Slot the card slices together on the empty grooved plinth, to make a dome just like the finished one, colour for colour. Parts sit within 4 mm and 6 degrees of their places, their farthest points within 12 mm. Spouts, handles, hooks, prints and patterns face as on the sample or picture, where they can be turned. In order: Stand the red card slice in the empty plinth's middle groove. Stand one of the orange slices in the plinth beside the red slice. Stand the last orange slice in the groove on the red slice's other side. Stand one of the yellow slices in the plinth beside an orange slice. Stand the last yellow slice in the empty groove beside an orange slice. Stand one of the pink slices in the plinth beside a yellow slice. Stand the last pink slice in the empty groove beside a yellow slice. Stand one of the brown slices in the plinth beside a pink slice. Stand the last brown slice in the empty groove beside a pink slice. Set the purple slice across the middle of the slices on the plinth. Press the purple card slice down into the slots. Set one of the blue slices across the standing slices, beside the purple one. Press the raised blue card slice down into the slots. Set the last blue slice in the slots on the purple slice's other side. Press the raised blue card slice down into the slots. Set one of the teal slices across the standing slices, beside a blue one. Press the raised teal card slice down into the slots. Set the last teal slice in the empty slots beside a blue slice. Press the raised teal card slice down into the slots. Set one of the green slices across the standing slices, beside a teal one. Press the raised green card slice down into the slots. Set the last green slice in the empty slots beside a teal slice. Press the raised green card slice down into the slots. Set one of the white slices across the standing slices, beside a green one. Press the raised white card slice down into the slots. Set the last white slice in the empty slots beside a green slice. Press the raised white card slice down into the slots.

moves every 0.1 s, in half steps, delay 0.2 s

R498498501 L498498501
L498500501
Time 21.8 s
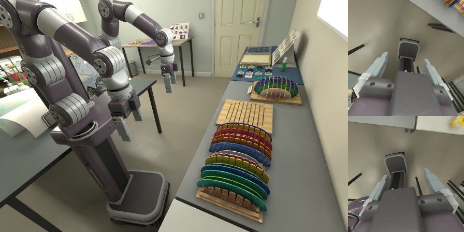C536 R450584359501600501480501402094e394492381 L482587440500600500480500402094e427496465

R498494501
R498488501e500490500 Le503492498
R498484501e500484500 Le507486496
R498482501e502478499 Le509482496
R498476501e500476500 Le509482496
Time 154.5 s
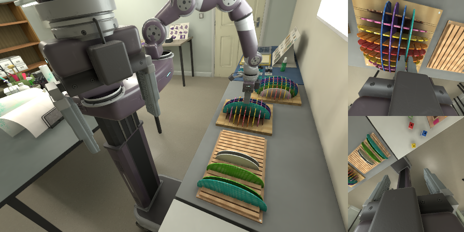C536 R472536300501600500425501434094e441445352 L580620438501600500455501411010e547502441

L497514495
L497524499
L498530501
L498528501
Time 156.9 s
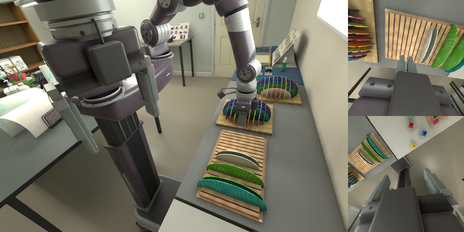C536 R472536300501600500425501434094e441445352 L552612382501600501455502411010e528493403

L450498401
L450498401
L450498401
L451500403497500502500
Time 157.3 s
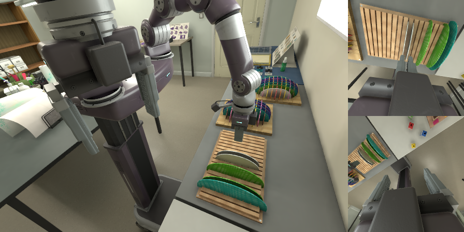C536 R472536300501600500425501434094e441445352 L542612361501600501455502411010e519496391

L452500404
L454506406
L460518419
L466532436
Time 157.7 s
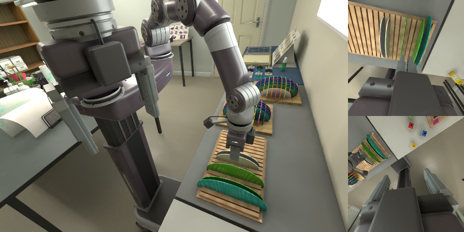C536 R472536300501600500425501434094e441445352 L532613341500600501455501411010e510503382

L478544460
L489552481
L497554495
L498552501
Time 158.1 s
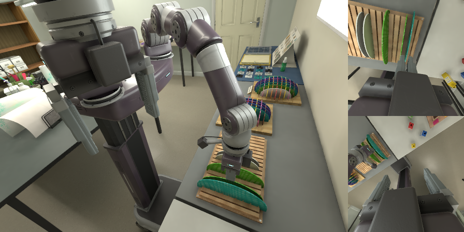C536 R472536300501600501425501434094e441445352 L526620329500600501455501411010e505515376

L499544503
L499536503
L499520503
hold
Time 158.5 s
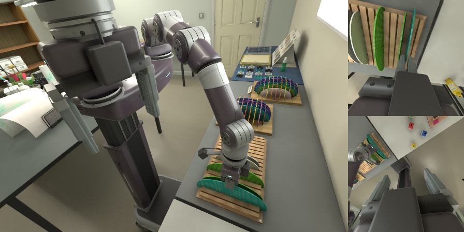C536 R472536300501600501425501434094e441445352 L526631328500600500454500411010e505526375

L499500503
hold
L499498503500500500490
hold
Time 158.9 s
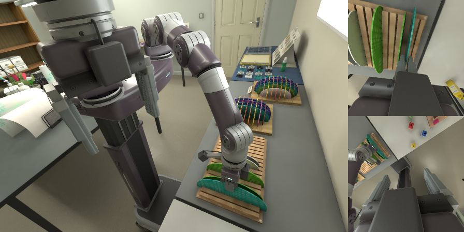C536 R472536300501600501425501434094e441445352 L526633328500600500455500411010e505529375

hold
hold
L498496504
L498480504
L499458503
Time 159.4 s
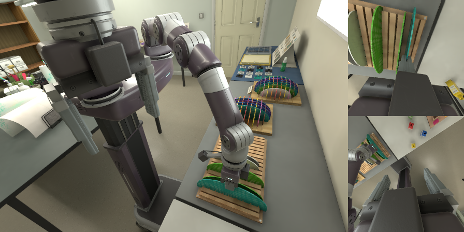C536 R472536300501600501425501434094e441445352 L527633328500600500454500411002e505529375

L498426501
L499402503
L503392512
L511394527
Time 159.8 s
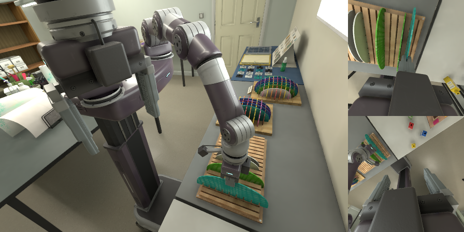C536 R472536300501600501425501434094e441445352 L526625328500600499455500411002e505520375

L522418555
L537444581
L547470599
L549486605
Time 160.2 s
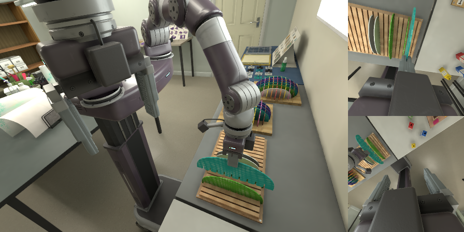C536 R472536300501600501425501434094e441445352 L529604333500600499454499411002e506500380

L550496606
L549498605
L549498605
L549498605
